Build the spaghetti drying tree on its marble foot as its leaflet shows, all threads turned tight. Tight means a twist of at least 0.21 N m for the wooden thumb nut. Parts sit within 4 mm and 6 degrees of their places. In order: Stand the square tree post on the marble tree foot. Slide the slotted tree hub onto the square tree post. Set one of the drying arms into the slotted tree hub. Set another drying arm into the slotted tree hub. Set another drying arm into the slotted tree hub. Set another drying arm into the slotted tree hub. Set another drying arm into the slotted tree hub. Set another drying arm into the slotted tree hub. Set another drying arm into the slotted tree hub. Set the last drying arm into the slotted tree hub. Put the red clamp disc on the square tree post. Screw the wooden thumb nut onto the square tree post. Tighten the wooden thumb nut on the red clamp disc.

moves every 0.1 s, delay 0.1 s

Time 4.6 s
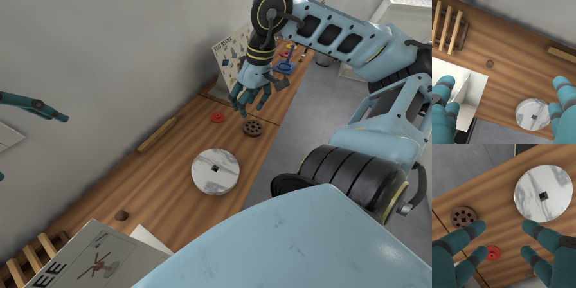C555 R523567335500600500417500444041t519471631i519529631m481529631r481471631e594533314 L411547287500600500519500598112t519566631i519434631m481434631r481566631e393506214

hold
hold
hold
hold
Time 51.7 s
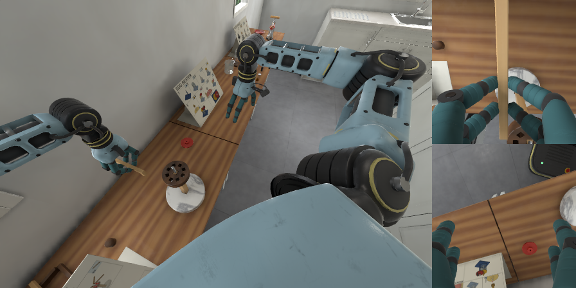C555 R525596365500600499435500424112t518434631i519567631m481566631r481434631e587539321 L428604308500600499540501592006t519510631i519488631m481488631r481511631e393539241

L544498519
L527511511
L512517504t500489495i500520490
hold
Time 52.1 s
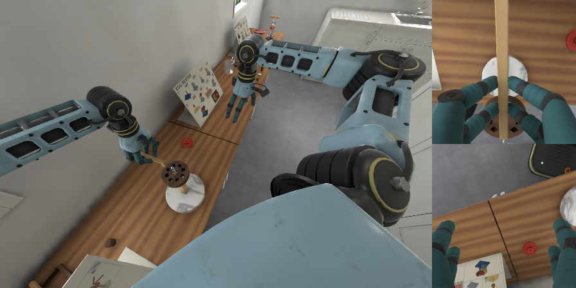C555 R525596365500600499435499424112t518434631i519567631m481566631r481434631e587538321 L440606314501600498539501592006t519510631i519488631m481488631r481511631e400541249

hold
hold
hold
hold
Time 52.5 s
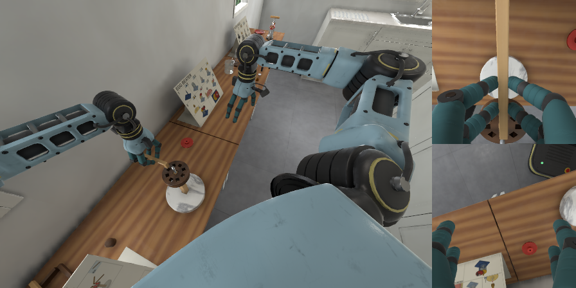C555 R525596365500600499435500424112t518434631i519567631m481566631r481434631e587538321 L440607314501600499539501592006t519510631i519488631m481488631r481511631e400541249

hold
L499500498
L498500497
hold
hold
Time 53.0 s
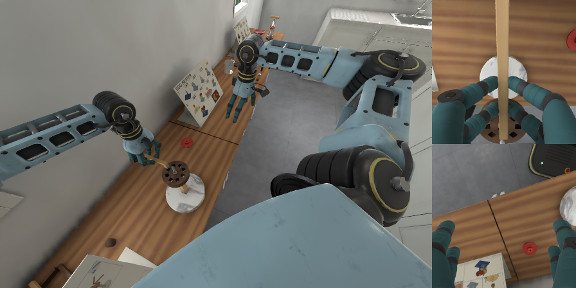C555 R525596365500600499435500424112t518434631i519567631m481566631r481434631e587538321 L440608314501600499539501592006t519510631i519488631m481488631r481511631e400541249

hold
hold
L501500498501501501500
L502501497502502501500
L502502497
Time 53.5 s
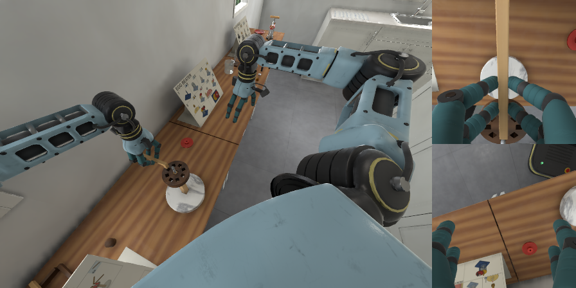C555 R525596365500600499435500424112t518434631i519567631m481566631r481434631e587538321 L440608313500600499540500592006t519510631i519488631m481488631r481511631e400541249

L501504497
L500505498
L500506498
L500506498
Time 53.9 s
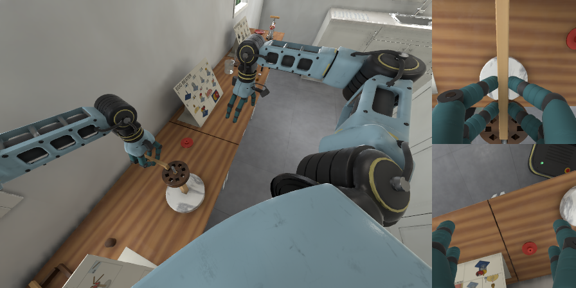C555 R525596365500600499435500424112t518434631i519567631m481566631r481434631e587538321 L440609313500600501541499591006t519510631i519488631m481488631r481511631e400542249

L500506498
L499506498
L499506499m500520490
L499506499
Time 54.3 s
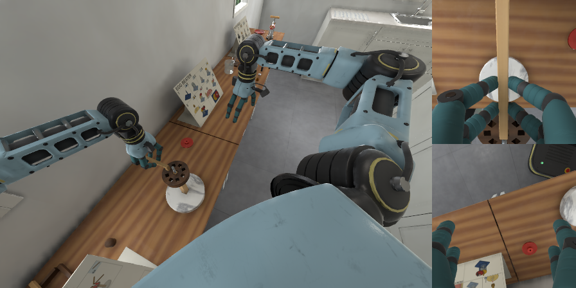C555 R525596365500600499435500424112t518434631i519567631m481566631r481434631e587538321 L440612313500600501541499591006t519510631i519488631m481488631r481511631e400543249

L500506499
L500506498
L500506498
L500506498
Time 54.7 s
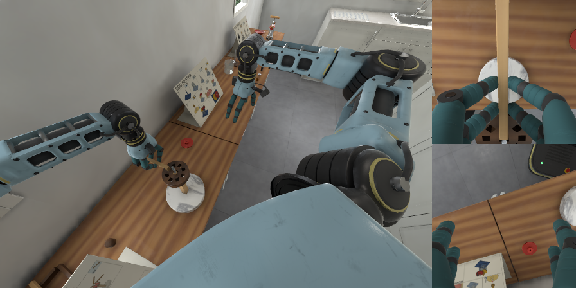C555 R525596365500600499435500424112t518434631i519567631m481566631r481434631e587538321 L440614313500600501541500591006t519510631i519488631m481488631r481511631e400544249

L500505498
hold
L500501499
hold
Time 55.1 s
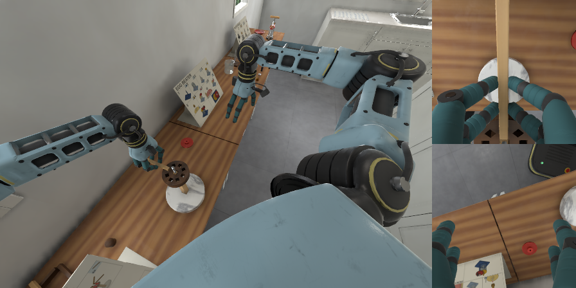C555 R525596365500600499435500424112t518434631i519567631m481566631r481434631e587538321 L440616313500600501541499591006t519510631i519488631m481488631r481511631e400545249

hold
L499500498
Lt500492497i500516493m500515493r500487494
Lt500497499i500505498m500505498r500496498
Lt500501500i500499500m500499500r500501500
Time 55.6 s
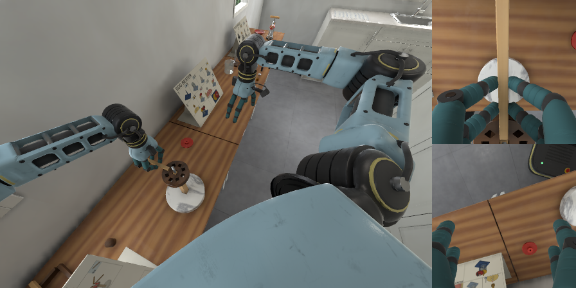C555 R525596365500600499435500424112t518434631i519567631m481566631r481434631e587538321 L440616313500600501541499591007t519511631i519488631m481488631r481511631e400545249

Lt500503500i500497500m500497500r500503500
Lt500505500i500495500m500495500r500504500
Lt500506500i500494500m500494500r500506500
Li500497500m500496500r500504500
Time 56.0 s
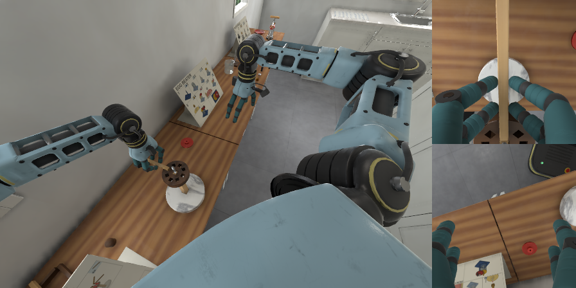C555 R525596365500600499435500424112t518434631i519567631m481566631r481434631e587538321 L440616313500600501541499591014t519515631i519484631m481485631r481515631e400545249

Lm500498500
hold
hold
L500497499
L500488498
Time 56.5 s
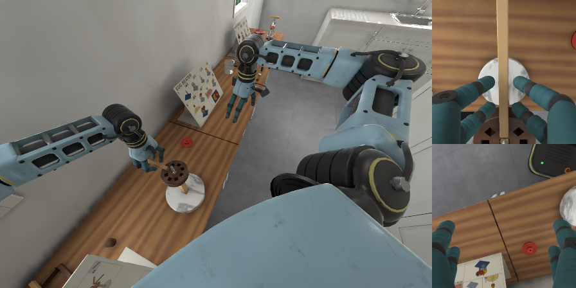C555 R525596365500600499435500424112t518434631i519567631m481566631r481434631e587538321 L440616313500600501541499591021t519518631i519481631m481482631r481518631e400545249

L498479496
L489478486
L477484473
L463496459
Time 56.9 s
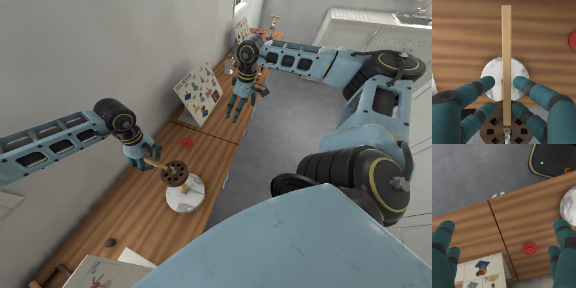C555 R525596365500600499435499424112t518434631i519567631m481566631r481434631e587538320 L437609309500600501541499591021t519518631i519482631m481482631r481518631e396542245

L454507450e466496451
L450515444e467501444
L449519443
L450522442499501501500
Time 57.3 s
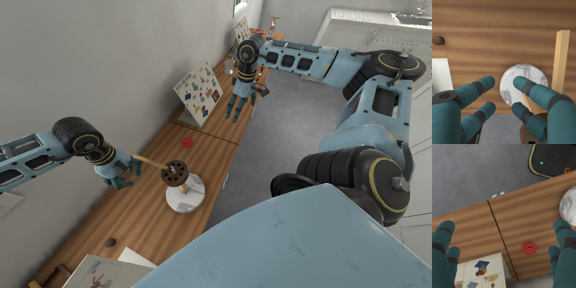C555 R525596365500600499435499424112t518434631i519567631m481566631r481434631e587539321 L421613293500600502541498591021t519518631i519482631m481482631r481518631e385542226

L450524442
L450524443
L450525443499501500500
L450525443
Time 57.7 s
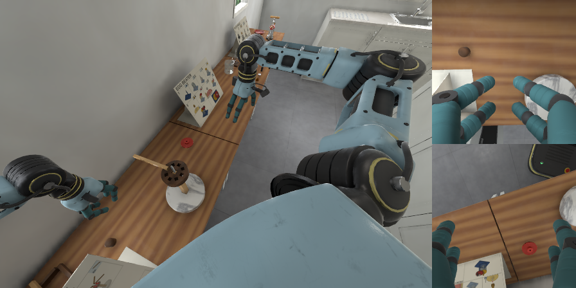C555 R525596366500600499435499424112t518434631i519567631m481566631r481434631e587539321 L404621274499600502542499591021t519518631i519482631m481482631r481518631e379545203

L451526443
L451526444
L451526444499501501500
L451526445
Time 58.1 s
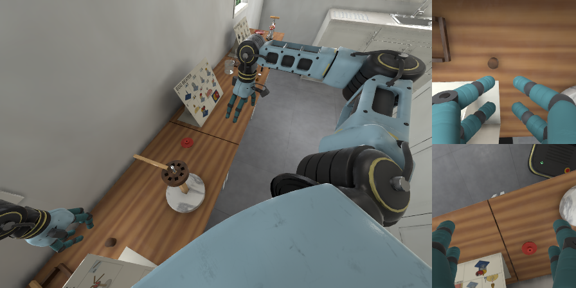C555 R525596366500600499435499424112t518434631i519567631m481566631r481434631e587539321 L387630255500600501542499591021t519518631i519482631m481482631r481518631e382548182

L451526445
L451527445
L451527445
L452529446499501500500
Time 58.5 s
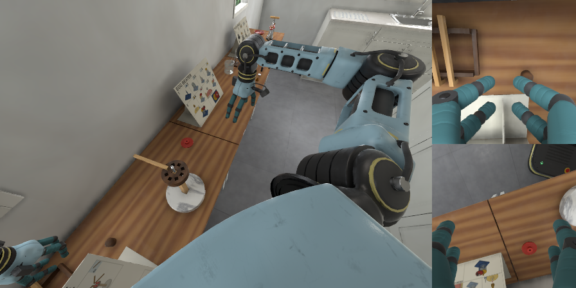C555 R525596366500600499435500424112t518434631i519567631m481566631r481434631e587539321 L370640236500600501543499590021t519518631i519482631m481482631r481518631e387549170

L454529447
L458528452
L463527458
L471525468
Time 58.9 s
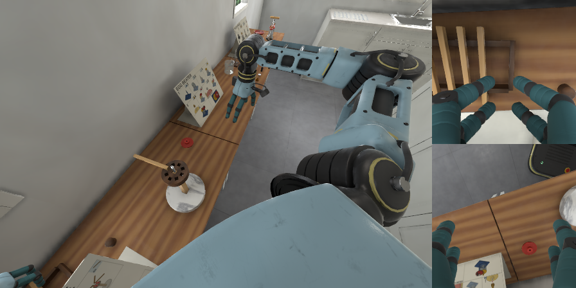C555 R525596366500600499435500424112t518434631i519567631m481566631r481434631e587539322 L355650219501600500544500590021t519518631i519482631m481482631r481518631e388550167

L479522477500500502500
L489514487
hold
L500501498
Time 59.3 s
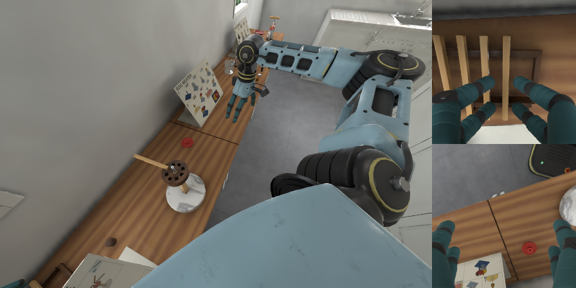C555 R525596366500600499435500424112t518434631i519567631m481566631r481434631e587539321 L349656213500600500544500590021t519518631i519482631m481482631r481518631e388551169

hold
hold
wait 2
L502500501
hold
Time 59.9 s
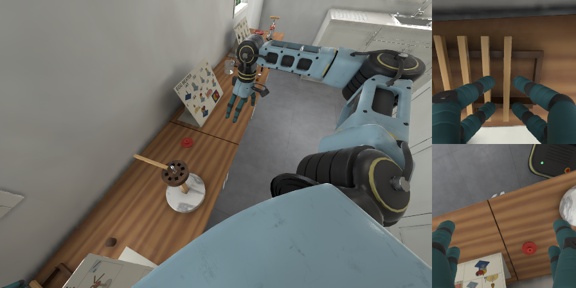C555 R525596366500600499435500424112t518434631i519567631m481566631r481434631e587539322 L349656213499600500544500590021t519518631i519482631m481482631r481518631e388551169

hold
hold
hold
L508506497
L514513495500500499500
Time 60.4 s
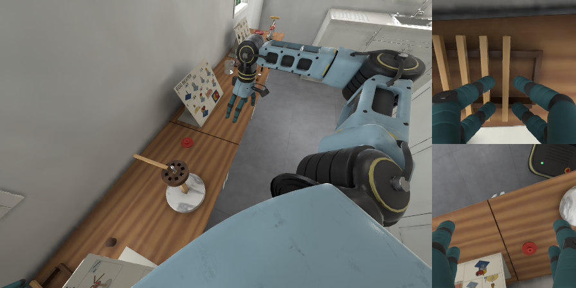C555 R525596366500600499435500424112t518434631i519567631m481566631r481434631e587539322 L350656213499600500544500590021t519518631i519482631m481482631r481518631e388551169

L519524494
L518532494
L514534495
L509530497
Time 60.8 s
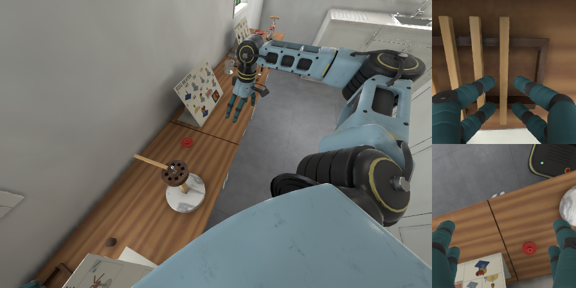C555 R525596366500600499435500424112t518434631i519567631m481566631r481434631e587539322 L356666212500600500544500590021t519518631i519482631m481482631r481518631e386553172

L505519498
L502509499
hold
hold
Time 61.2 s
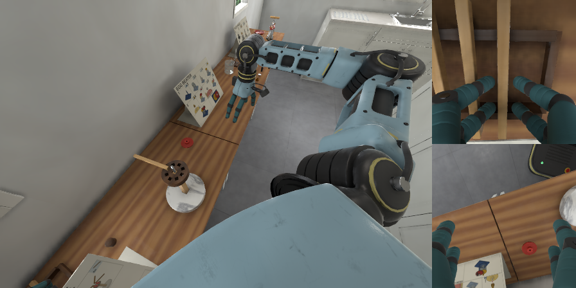C555 R525596366500600499435500424112t518434631i519567631m481566631r481434631e587539321 L357671211500600500544500590021t519518631i519482631m481482631r481518631e385555174

hold
Lt500495500i500505500m500505500r500496500
hold
Lt500495500i500505500r500496500
Lt500495500i500505500m500505500r500496500
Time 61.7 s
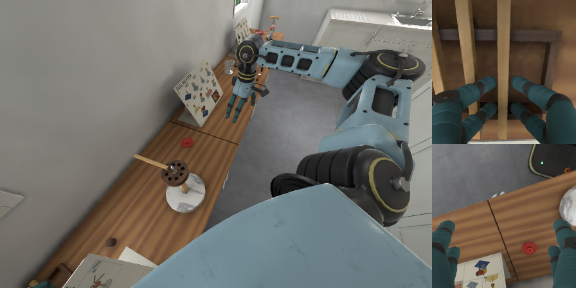C555 R525596366500600499435500424112t518434631i519567631m481566631r481434631e587539321 L357671211500600500544500590013t519514631i519485631m481485631r481515631e385555174

Lt500495500i500505500m500505500r500496500
Lt500499500i500501500m500505500r500496500
Lt500497499i500504499m500504499r500497499
Lt500492496i500512495m500511495r500490496
Lt500487494i500519491m500517491r500483492
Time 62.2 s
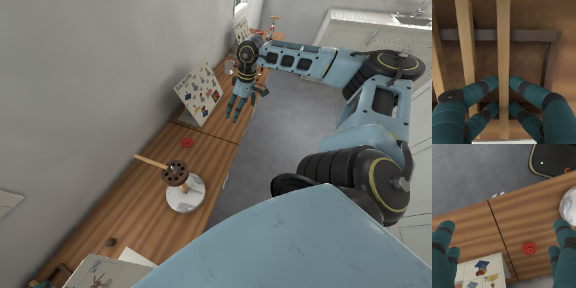C555 R525596366500600499435500424112t518434631i519567631m481566631r481434631e587539322 L357671211500600500544500590009t519512632i519487632m481488632r481513631e385555174

Lt500486494i500520490m500519490r500481491
L501498500t500487494
L501488500
L501476500500501500500
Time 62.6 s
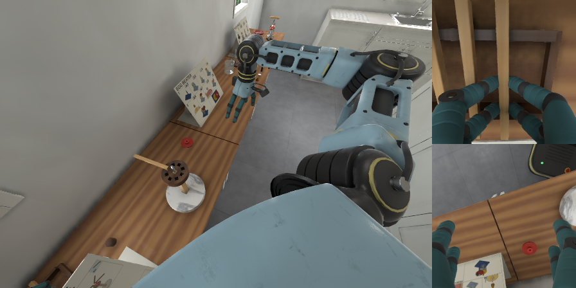C555 R525596366500600499435500424112t518434631i519567631m481566631r481434631e587538321 L357671211500600500544500590006t519511631i519488631m481489631r481512631e386555174

L503462502500503500500
L508454508500507500500
L518451522500514500500
L528453537500522500500
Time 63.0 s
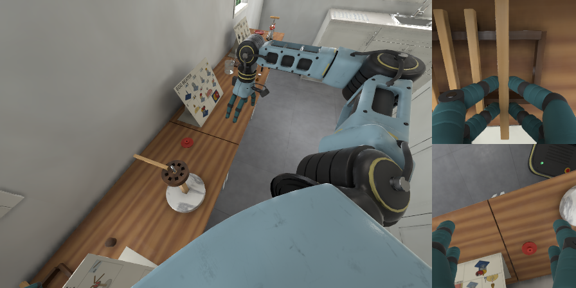C555 R525596366500600499435500424112t518434631i519567631m481566631r481434631e587539322 L358658213500600500548500588006t519511631i519488631m481489631r481512631e389550165

L536457549500529499500
L540461554500533499500
L542465557500536499500
L544467557500538500500
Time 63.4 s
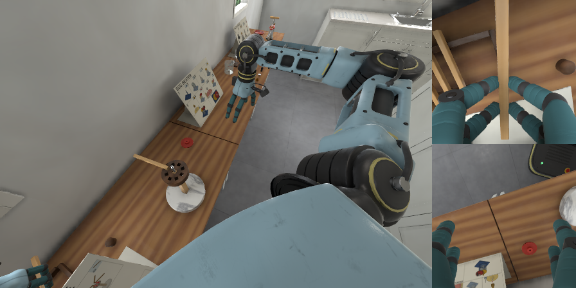C555 R525596366500600499435500424112t518434631i519567631m481566631r481434631e587538322 L370644229500600500574500567006t519511631i519488631m481489631r481512631e388549167

L545468557500540500500
L546468556500541500500e483500541
L547468554500543499500e484497546
L549468552500544499500
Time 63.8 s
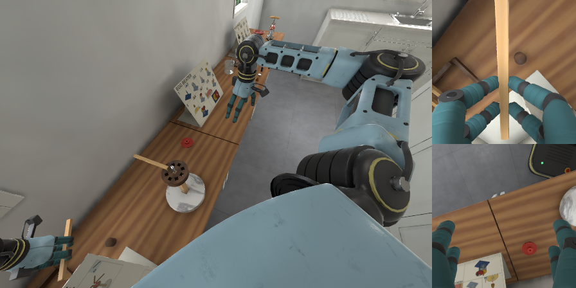C555 R525596366500600499435500424112t518434631i519567631m481566631r481434631e587539322 L385633249499600500597501525006t519511631i519488631m481489631r481512631e383550180

L552468549500545499500
L555468546500546500500
L557468542501546500500
L559468539501546499500
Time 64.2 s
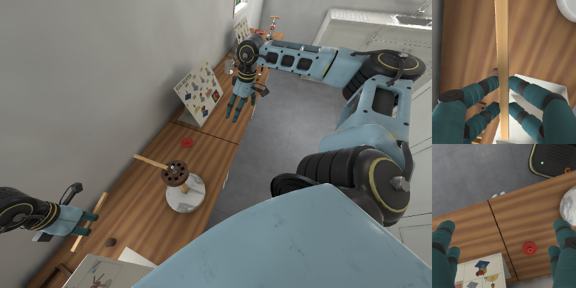C555 R525596366500600499435500424112t518434631i519567631m481566631r481434631e587538321 L403622266499600500596501471006t519511631i519488631m481489631r481512631e380548198

L562468535500546499500e504488560
L564468532500546499500e510486561
L566468528500545499500e514485559
L567469524501544499500
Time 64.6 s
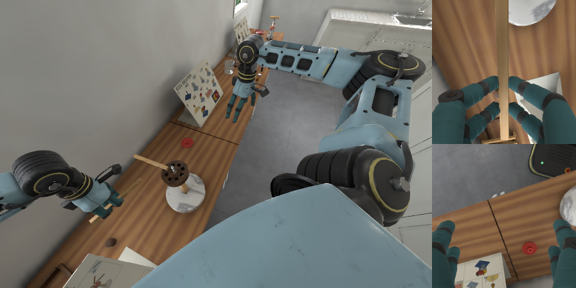C555 R525596366500600499435500424112t518434631i519567631m481566631r481434631e587539321 L424611279499600500566500425006t519511631i519488631m481489631r481512631e382544219

L568469521501543499500
L570470518500542499500
L571472517500540499500
L572476516500538499500
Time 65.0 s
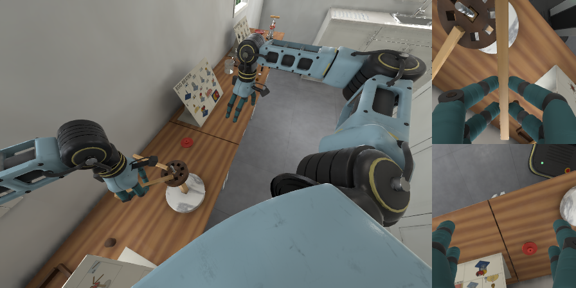C555 R525595365500600499435500424112t518434631i519567631m481566631r481434631e587538321 L447600287499600500521500402006t519511631i519488631m481489631r481512631e392539239

L573482516501535499500
L572490516501532499500t500488495i500520490r500481491
L562507513501528499500
L548522510501523499500
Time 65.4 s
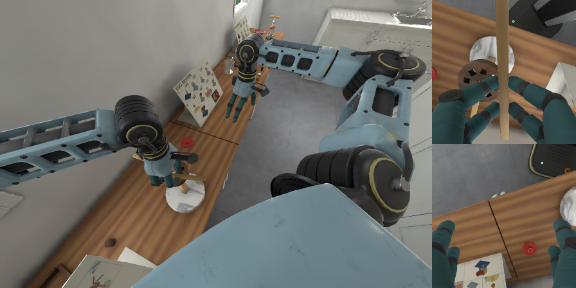C555 R525596365500600499435500424112t518434631i519567631m481566631r481434631e587538321 L472594293499600500479499402006t519511631i519488631m481489631r481512631e408538255

L528531506501515499500
L512531502501509499500
L502522500
hold
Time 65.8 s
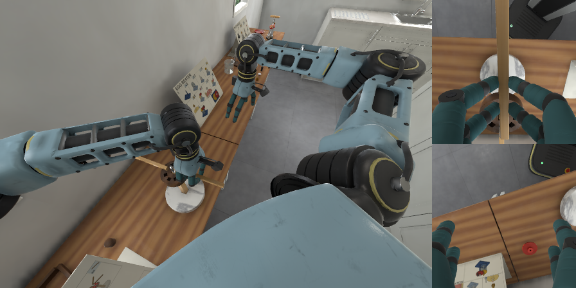C555 R524596365500600499435500424112t518434631i519567631m481566631r481434631e586538321 L482604295499600500461499408006t519511631i519488631m481489631r481512631e414542260

hold
hold
hold
hold
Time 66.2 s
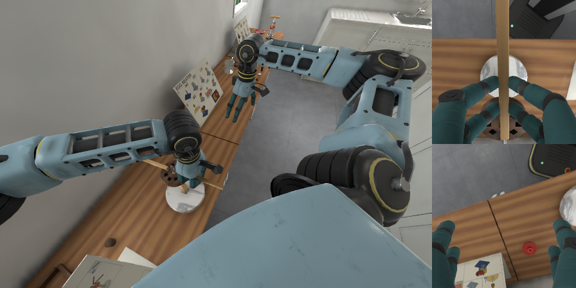C555 R525595365500600499435500424112t518434631i519567631m481566631r481434631e587538321 L482606295500600500461500408006t519511631i519488631m481489631r481512631e414543260

hold
L498500498
hold
hold
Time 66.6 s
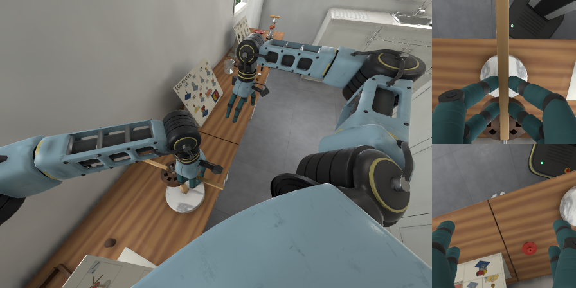C555 R525596365500600499435500424112t518434631i519567631m481566631r481434631e587538321 L482606295500600500461500408006t519511631i519488631m481489631r481512631e414543259

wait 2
L498500499499500498500
L497500500498501496500
L496500501497502495500
L497501501497502495500
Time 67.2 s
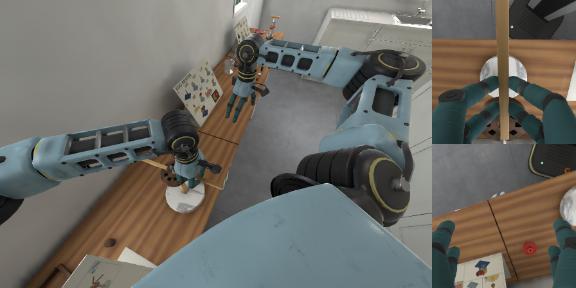C555 R525596365500600499435499424112t518434631i519567631m481566631r481434631e586538321 L481606295503600499460500408006t519511631i519488631m481489631r481512631e412544259

L498503500498501496500
L499504499
L500505498
L500506498
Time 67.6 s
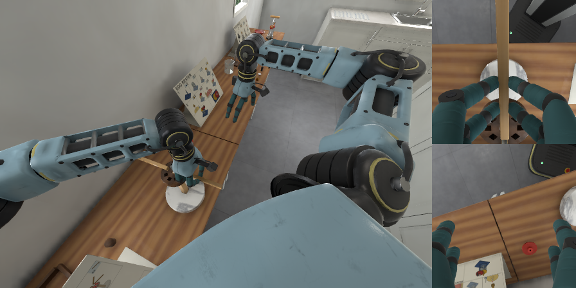C555 R525596365500600499435500424112t518434631i519567631m481566631r481434631e587538321 L481607296507600496459499409006t519511631i519488631m481489631r481512631e412546258

L500506498
L500506498
L500506498
L500507498
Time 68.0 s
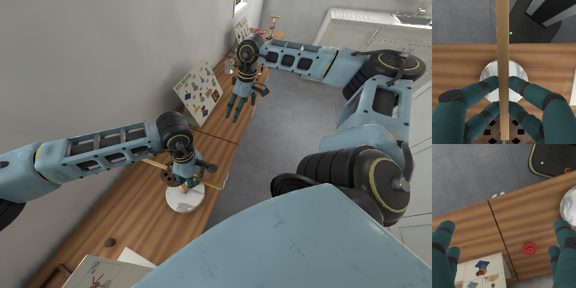C555 R525595365500600499435500424112t518434631i519567631m481566631r481434631e587538321 L481609296507600496459499409006t519511631i519488631m481489631r481512631e412547258

L500507499
L499498499
hold
hold
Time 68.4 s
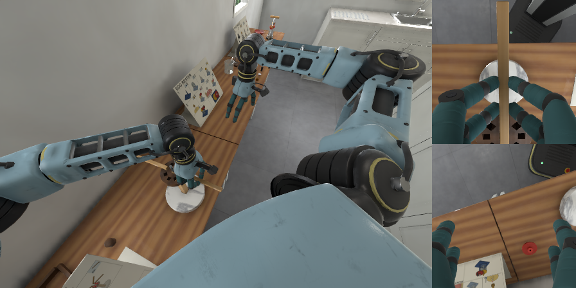C555 R524596366500600499435500424112t518434631i519567631m481566631r481434631e586538321 L481610296506600497459499409006t519511631i519488631m481489630r481511631e412547258

hold
hold
hold
L500497498
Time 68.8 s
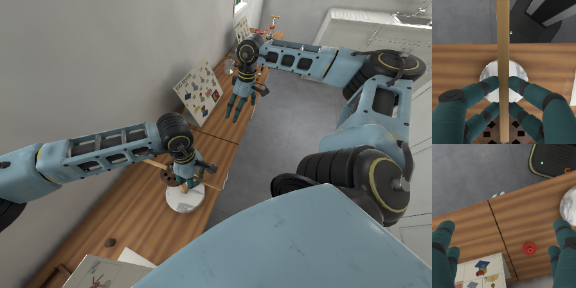C555 R525595365500600499435500424112t518434631i519567631m481566631r481434631e587538321 L481609296507600496459500409006t519511631i519488631m481489630r481512631e412547258

L500496499
L499496499
hold
hold
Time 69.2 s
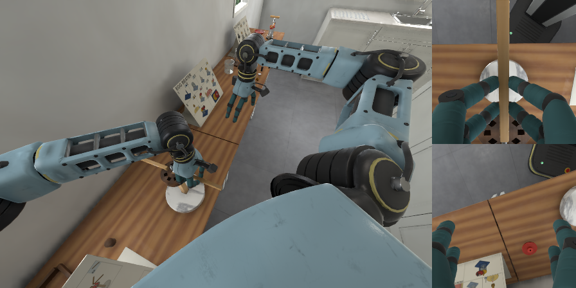C555 R525596365500600499435500424112t518434631i519567631m481566631r481434631e587538321 L481608296507600496459500409006t519511631i519488631m481489630r481512631e412546258

L500499498
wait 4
L500500498
hold
Lt500489495m500517492r500481490
L500499498
hold
hold
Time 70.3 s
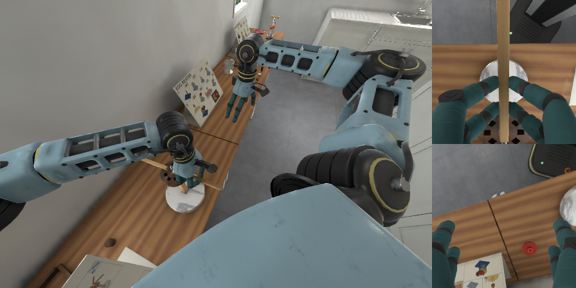C555 R525596365500600499435500424112t518434631i519567631m481566631r481434631e587538321 L481608296507600496459499409006t519511631i519488631m481489630r481511630e412546258

L500500499500500499500
L500501500500500498500
L500502500499500497500
L500504499
L500505499
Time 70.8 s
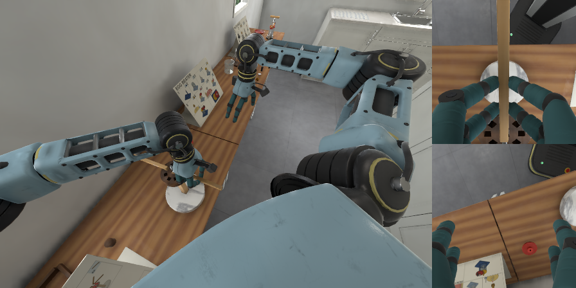C555 R525596365500600499435500424112t518434631i519567631m481566631r481434631e587538321 L481609296509599496459500409006t519511631i519488631m481489630r481511630e411547258

L500506498
L500506498
L500506498
L500506498
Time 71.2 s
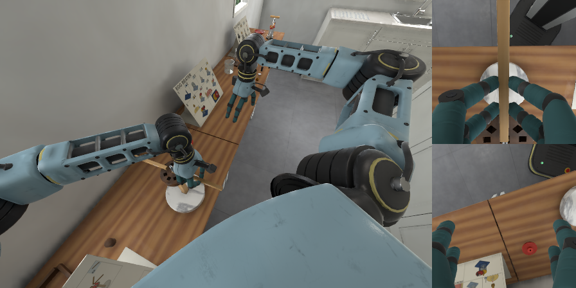C555 R525596365500600499435500424112t518434631i519567631m481566631r481434631e587538321 L481611296510599495459500409006t519511631i519488631m481489630r481511630e411548258

L500506498
L500506498
L500505499
L500504499
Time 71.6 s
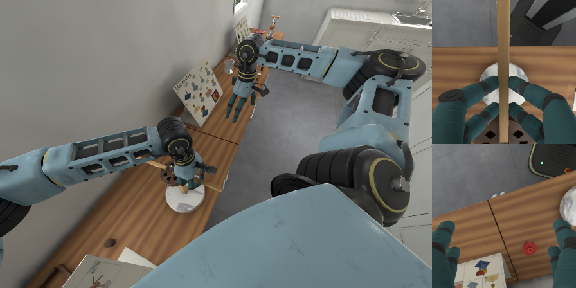C555 R525596365500600499435500424112t518434631i519567631m481566631r481434631e587538321 L481613296510599495459500409006t519511631i519488631m481489630r481511630e411549258

hold
L500501498
hold
hold
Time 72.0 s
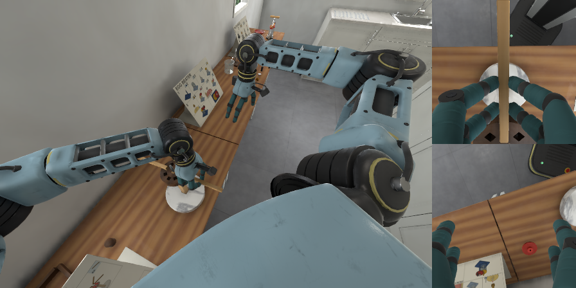C555 R525596365500600499435500424112t518434631i519567631m481566631r481434631e587538321 L481614296509599496459500409006t519511631i519488631m481489630r481511630e411550258

Lt500494498i500510496m500509497r500490496
Lt500499500i500499500m500501500r500500501
Lt500502500i500498500m500498500r500502500
Lt500504500i500496500m500496500r500504500
Lt500505499i500496499m500495499r500504499
